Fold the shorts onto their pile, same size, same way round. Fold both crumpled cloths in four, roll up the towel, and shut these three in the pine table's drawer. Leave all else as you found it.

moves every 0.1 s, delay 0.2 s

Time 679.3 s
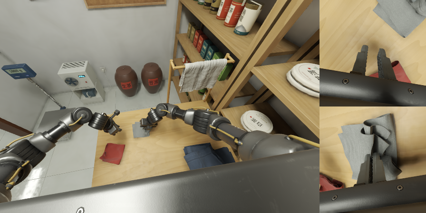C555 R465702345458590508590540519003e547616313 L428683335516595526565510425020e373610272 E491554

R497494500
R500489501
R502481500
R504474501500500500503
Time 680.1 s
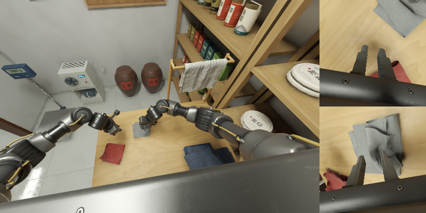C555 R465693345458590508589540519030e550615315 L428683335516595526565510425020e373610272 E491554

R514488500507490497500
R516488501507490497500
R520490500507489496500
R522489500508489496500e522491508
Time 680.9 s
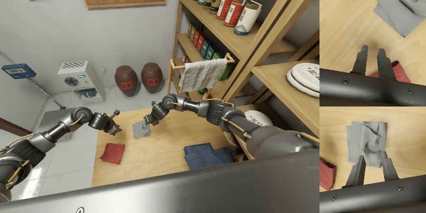C555 R477682345462591514584527547030e564609320 L428682335516595526565510425020e373610272 E491554

R530497499507490497500
R526498499506492497500
R520499499504494498500
R513499499503496498500
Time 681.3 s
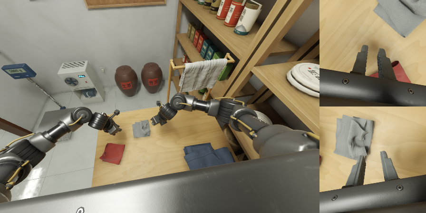C555 R488680345464591518578519560030e575607321 L428682335516595526565510425020e373610272 E491554

R508500500
hold
hold
hold
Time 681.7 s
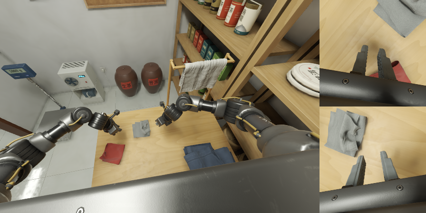C555 R494680345465591520574514565030e580606320 L427682335516595526565510425020e373610272 E491554

L502500500500502501500
L503500500500505501506
L506500501500509502500
L507500501500513502512
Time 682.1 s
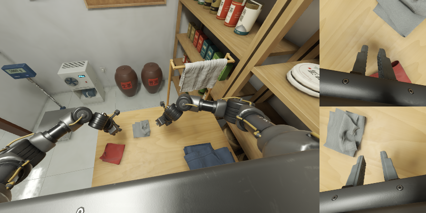C555 R494680345465591520574514565030e580606320 L428682335516595526564510424020e373610273 E491554

L510500501501517503500
L512501501501519504507
L513501501500521504500
L513501502500521504506
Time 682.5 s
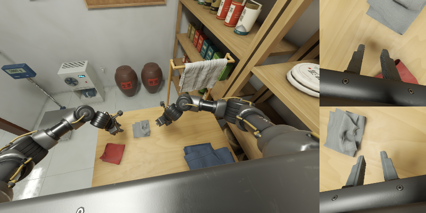C555 R494680345465591520574514565030e580606320 L431683335517596523546513412039e375609276 E491554

L513502501500521504500
L514502501500521504506
L513502501500521504500
L513502502501522504506
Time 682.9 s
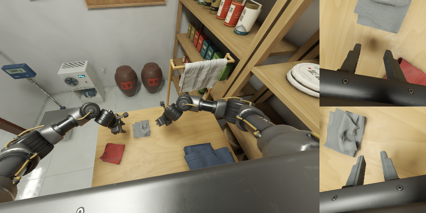C555 R494680345465591520574514565030e580606320 L436683335518597519523514404051e378608280 E491554

L513503501501522504500
L514503501500521504507
L514503501500521504500
L514503502500521504506
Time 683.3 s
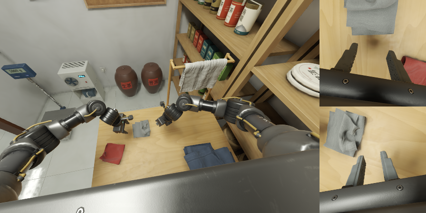C555 R494680345465591520574514565030e580606320 L441684336517598514490516402064e384607287 E491554

L514503502501521504500
L514503501501521504505
L514503501501521504500
L516503502501521503506
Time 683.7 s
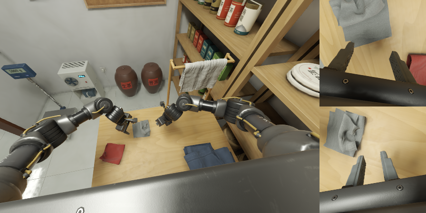C555 R494680345465591520574514565030e580606320 L446686337516598510466515407075e389606291 E491554

L518503502501521502500
L519503503501522502505
L520504503501522502500
L520505503501521502505
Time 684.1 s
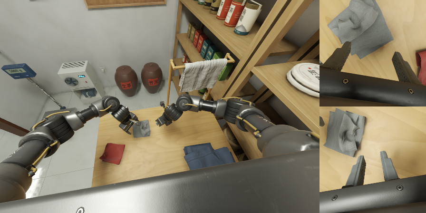C555 R494680345465591520574514565030e580606320 L453687338514599507438514423086e396604297 E491554

L520505502501521502500
L520505502502521502506
L518507502502522502500
L516507502502521502505
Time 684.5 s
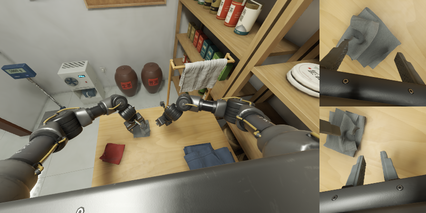C555 R494680345465591520574514565030e580606320 L460689338513599504421513440097e403603300 E491554

L513508502501521502500
L510509501501521502504
L507512500501519502500
L505514500501516502500
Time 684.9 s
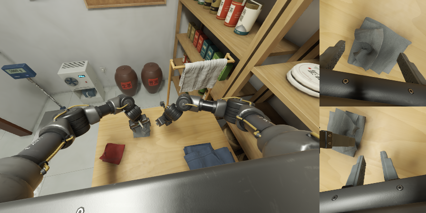C555 R494680345465591520574514565030e580606320 L466692339511599502406511468106e412602304 E491554

L501519500501510501500
L500522500
L499521500
L500515500
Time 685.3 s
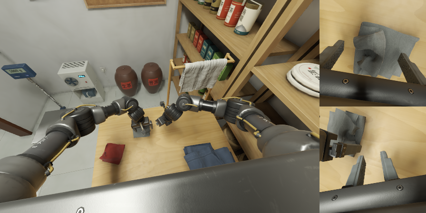C555 R494680345465591520574514565030e580606320 L467698339510599502402510483106e416602305 E491554

L500508500
hold
hold
hold
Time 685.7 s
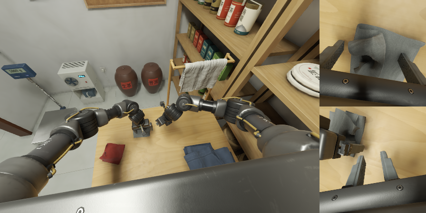C555 R494680345465591520574514565030e580606320 L467703339510599502402510483106e419605303 E491554

L500500500
hold
L500501500
L500502500
hold
L501501500
hold
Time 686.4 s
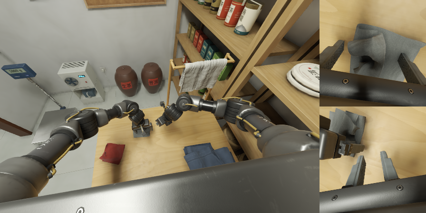C555 R494680345465591520574514565030e580606320 L467703340510599502402510483106e419605303 E491554

hold
L500501500
hold
hold
L499501499500500500493
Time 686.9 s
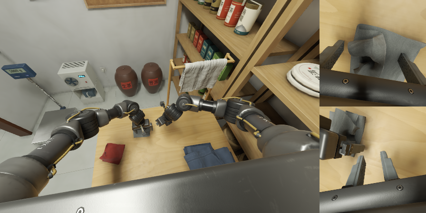C555 R494680345465591520574514565030e580606320 L467704340510600502402510483106e419605303 E491554

L498501499
L496501499500500500486
L495501499
L495501499500500499493
L495501499
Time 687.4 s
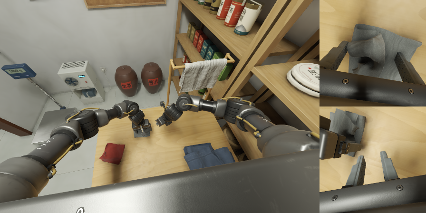C555 R494680345465591520574514565030e580606320 L466704339509600502402510483092e419605303 E491554

L496501499500500499493
L496502499
L496502499500500500493
L495502499
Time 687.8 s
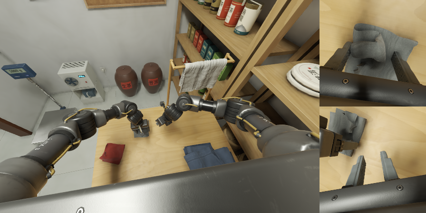C555 R494680345465591520574514565030e580606320 L464704339510599502402510483078e417605303 E491554

L495502499500500500493
L494502499
L495501499500500500493
L494502499
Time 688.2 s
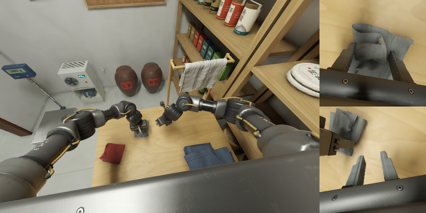C555 R494680345465591520574514565030e580606320 L463704339510599502402510483063e415605302 E491554

L495502499500500500493
L495502499
L496502499500500499493
L495502499
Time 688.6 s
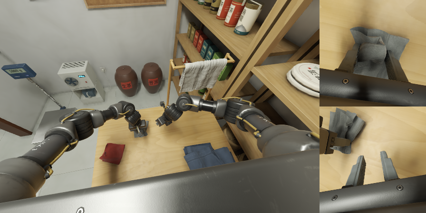C555 R494680345465591520574514565030e580606320 L461704339510600502402510483049e414605302 E491554

L495502499500500500493
L494502499
L495502499500500500493
L494502499
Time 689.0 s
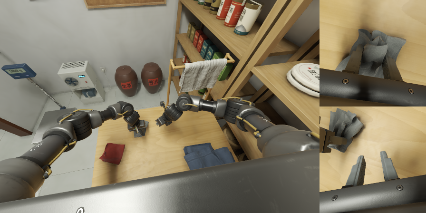C555 R494680345465591520574514565030e580606320 L459704338510599502402510484035e412605302 E491554

L495502499500500500493
L494502499
hold
L497502499
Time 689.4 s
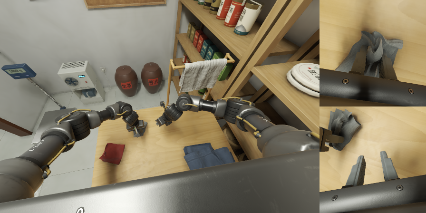C555 R494680345465591520574514565030e580606320 L458705338510599502402510483023e410605301 E491554

L498502499
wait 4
L498502499499500501500
L498502499499500503500
L499503499499500504500
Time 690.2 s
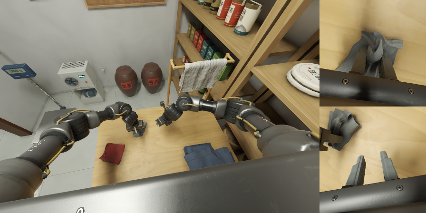C555 R494680345465591520574514565030e580606320 L457705338510599502402511483023e410605301 E491554

L499503500499500504500
L499503499499500503500
L499503499499500503500
L499503499499499504500
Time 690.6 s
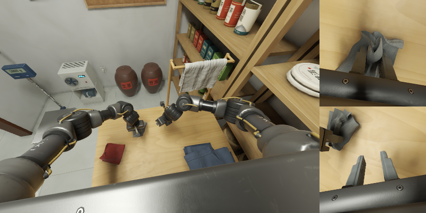C554 R494680345465591521574514565030e580606320 L457705338507600501402507483023e412605302 E491554

hold
L499504499499500503500
hold
hold
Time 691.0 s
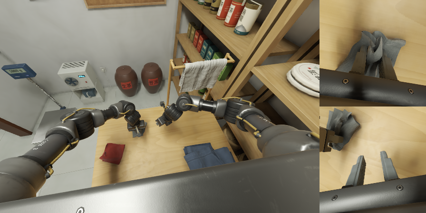C555 R494680345465591521574514565030e580606320 L457705338503600500402503483023e415605303 E491554

hold
L498503500
hold
L498502499
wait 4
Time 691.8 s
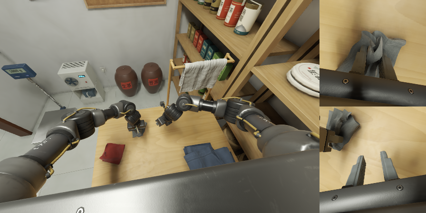C555 R494680345465591520574514565030e580606320 L457705338503600500401502483023e415605303 E491554

hold
L499502500500500501506
L501502500
L502501500500500501512
L503501500
L504500501500500500506
L504500501
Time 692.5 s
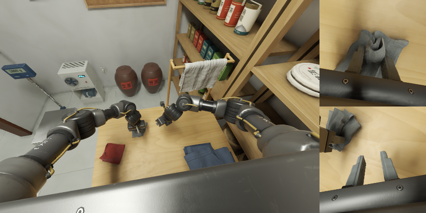C555 R494680345465591520574514565030e580606320 L457705338502600500401502483035e416605303 E491554

L504500501500500500506
L504500501
L504500501500500500506
L504500501
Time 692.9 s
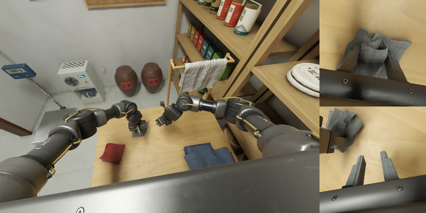C555 R494680345465591520574514565030e580606320 L459705338502600500401502483046e418605303 E491554

L504500500500500500506
L504500500
L504500500500500500506
L504500501
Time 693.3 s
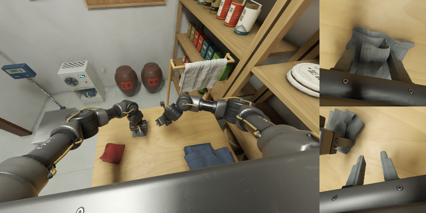C555 R494680345465591520574514565030e580606320 L460705338502600500401502483058e419605303 E491554

L504500501500500500506
L504500501
L504500500500500500506
L504500500
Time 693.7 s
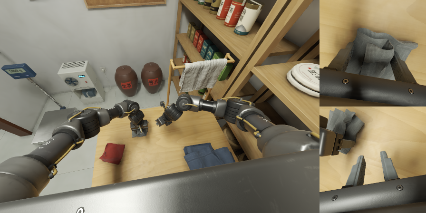C555 R494680345465591520574514565030e580606320 L462705339502600500401502483070e421605304 E491554

L503500500
hold
hold
hold
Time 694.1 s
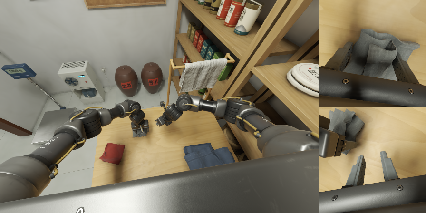C555 R494680345465591520574514565030e580606320 L463705339502600500401502483076e422605304 E491554

L499497500
L499494500500500500506
L497488500501500500500
L496484499501500500503
L493479499501500499500
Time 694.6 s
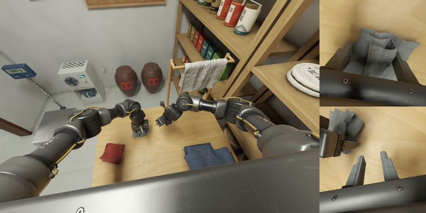C555 R494680345465591520574514565030e580606320 L463703339502600500401502483076e421604304 E491554

L492477499501500498490
L489475499502500498500
L488476498502500498494
L486476498502500498500
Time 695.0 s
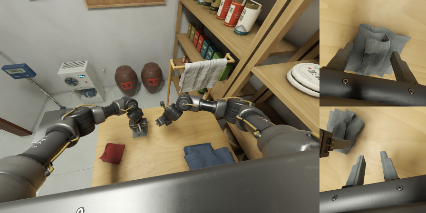C555 R494680345465591520574514565030e580606320 L461697339503600501402503483072e415602305 E491554

L485478498502500497495
L484480499502500498500
L486484499502500498500
L489488499
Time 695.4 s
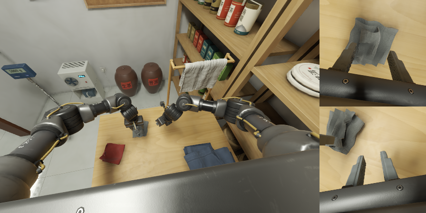C555 R494680345465591520574514565030e580606320 L455687338506600505402507483062e401597303 E491554

L492493498501500499500
L496496499
hold
hold
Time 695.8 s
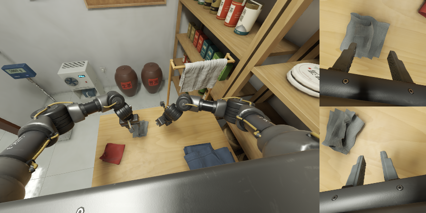C555 R495680345465591520574514565030e580606320 L452682338508599507402509483062e397596303 E491554

hold
L503500502499500500495
L507500504499500501488
L513501507499501502500
L517503509499502503489
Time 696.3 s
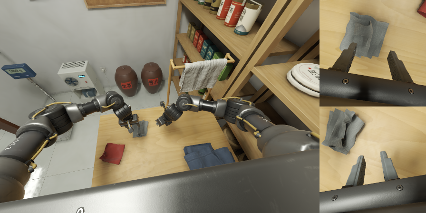C555 R494680345465591520574514565030e580606320 L451682338508599507402509483062e397596302 E491554

L521505511498502503500
L522507511498502504489
L521510511497502505500
L519512510497503505489
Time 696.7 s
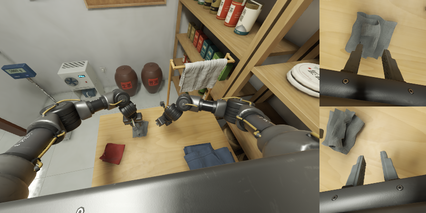C555 R494680345465591520574514565030e580606320 L457683341505600505401506485038e406595306 E491554

L516514508497503505500
L515515506498502504494
L512517505499502503500
L510519504
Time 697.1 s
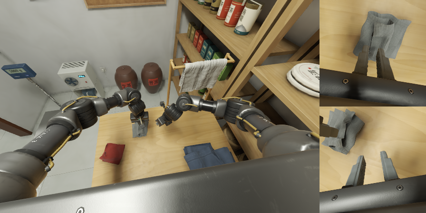C555 R494680345465591520574514565030e580606320 L464688345499600500401499488016e422595310 E491554

L507523503
L505525502
L503523501
L501519500500500501503
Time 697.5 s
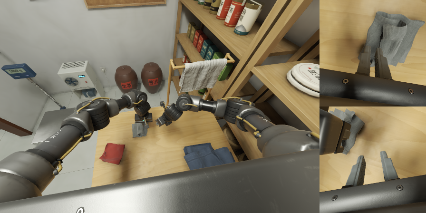C555 R494680345465591520574514565030e580606320 L468695346496600499401496490010e433597309 E491554

L500514500500500500503
L500510500500500500503
L500505500500500500497
hold
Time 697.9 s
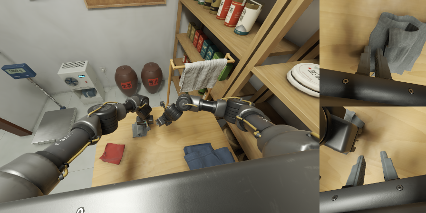C555 R494680345465591520574514565030e580606320 L469703347496600499401496490010e441600307 E491554

hold
L500500500
L500500500501500500505
hold
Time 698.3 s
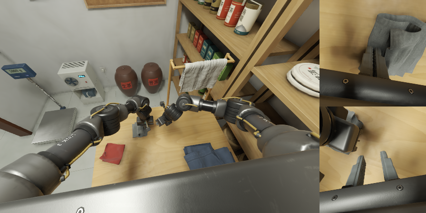C555 R494680345465591520574514565030e580606320 L469704347496600499401496490003e443601306 E491554

hold
hold
hold
hold
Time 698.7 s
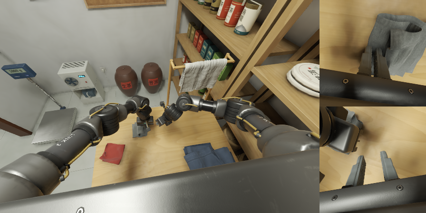C555 R494680345465591520574514565030e580606320 L469704347496600500401496490007e442601306 E491554

L500501499
hold
L500502500
L500502500
hold
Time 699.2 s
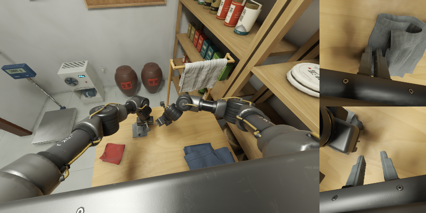C555 R494680345465591520574514565030e580606320 L469704346496600500401496490007e442601306 E491554

hold
L499501500
hold
L500501500499500500497
hold
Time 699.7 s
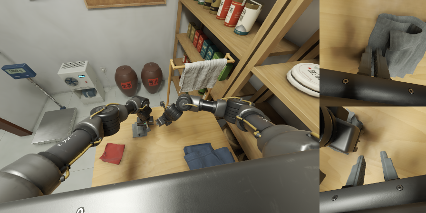C555 R494680345465591520574514565030e580606320 L469705347496600500401496490007e443601306 E491554

hold
L500500499500500500508
hold
hold
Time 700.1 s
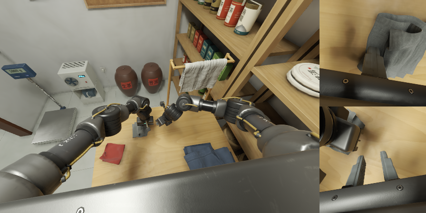C555 R494680345465591520574514565030e580606320 L469705347496600499401496490000e444601306 E491554

hold
hold
L500501500
hold
L500501500
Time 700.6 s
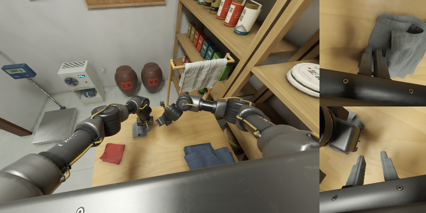C555 R494680345465591520574514565030e580606320 L469705347496600499401496490006e444601306 E491554

hold
L500502500
hold
hold
hold
